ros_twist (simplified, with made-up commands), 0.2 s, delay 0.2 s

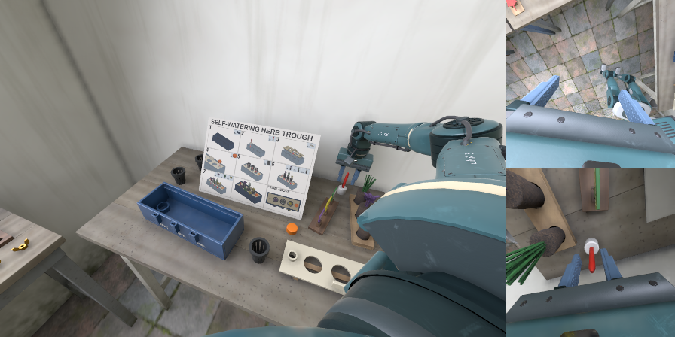R 358 -682 72, 0 0 -100, 89 46 0, 37. L 305 425 485, 0 0 -100, 0 -100 0, 110. Base. Head -36 38. Camera 99 -51 579, 64 -46 -62, -58 -81 0

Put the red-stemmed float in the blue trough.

right_twist: {linear: {x: -0.001, y: 0.003, z: 0.000}, angular: {x: 0.00, y: 0.00, z: 0.00}}
right_gripper: {position: 0.007}
left_twist: {linear: {x: 0.000, y: 0.000, z: 0.000}, angular: {x: 0.00, y: 0.00, z: 0.00}}
left_gripper: {position: 0.110}
cmd_vel: {linear: {x: 0.000, y: 0.000}, angular: {z: 0.00}}
head: {pan: 0.00, tilt: 0.00}
